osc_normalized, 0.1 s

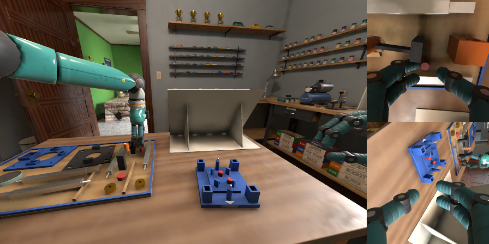R 516 -187 159, 3 81 -59, 2 59 81, 22, tips 0 -20 146, 12 19 146, -12 19 146. L 577 356 53, -1 0 -100, 89 46 -1, 22, tips 0 20 145, 12 -19 147, -12 -19 147. Base. Head 19 17. Camera 196 31 286, 90 32 -30, 33 -94 0

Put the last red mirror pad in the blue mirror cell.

[0.000, 0.000, 0.000, 0.000, 0.000, 0.000, 0.65, 0.000, 0.000, 0.000, 0.000, 0.000, 0.000, 0.000, 0.000, 0.000, 0.000, 0.001, -0.041, 0.000, 0.000, 0.000, 0.65, 0.000, 0.000, 0.000, 0.000, 0.000, 0.000, 0.000, 0.000, 0.000, 0.000, 0.000, 0.000, 0.000, 0.000]
